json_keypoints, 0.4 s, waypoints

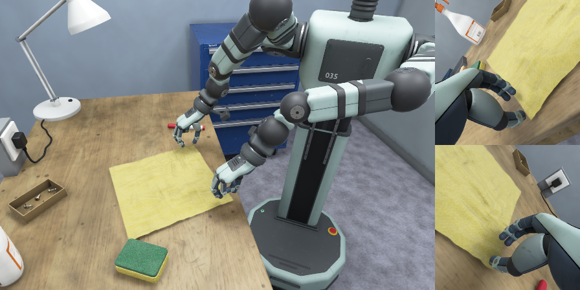R 332 -419 936, 1 -1 -100, 63 -78 2, 27, tips 12 19 104, 20 59 105, 5 59 105, -8 34 55. L 500 -231 944, 2 -2 -100, -65 76 -3, 27, tips 13 -20 105, 20 -59 105, 5 -59 105, -9 -34 56. Camera 990 -86 1472, -76 -27 -60, -35 94 2
{"right": {"points": [330.8, -417.8, 1055.5, 317.2, -401.3, 935.2, 346.7, -437.5, 935.9], "thumb": [12.3, 19.5, 104.2], "index": [19.8, 58.9, 105.2], "middle": [5.3, 58.8, 105.0], "ring": [-8.1, 34.1, 55.1]}, "left": {"points": [497.6, -228.0, 1063.8, 484.7, -213.1, 943.1, 515.3, -248.4, 944.5], "thumb": [12.5, -19.6, 104.6], "index": [19.8, -58.9, 105.2], "middle": [5.2, -59.0, 105.1], "ring": [-8.6, -33.7, 56.0]}}

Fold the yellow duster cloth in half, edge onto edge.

{"right": {"points": [325.3, -416.4, 1052.2, 309.4, -402.0, 931.9, 343.3, -433.6, 932.6], "thumb": [12.4, 19.4, 104.1], "index": [19.5, 58.6, 105.3], "middle": [5.3, 59.5, 105.1], "ring": [-8.0, 34.1, 55.0]}, "left": {"points": [495.1, -232.1, 1057.6, 480.0, -214.5, 937.5, 510.6, -249.9, 937.6], "thumb": [12.4, -19.6, 104.5], "index": [19.5, -58.6, 105.3], "middle": [5.2, -59.3, 105.1], "ring": [-8.6, -34.4, 55.5]}}
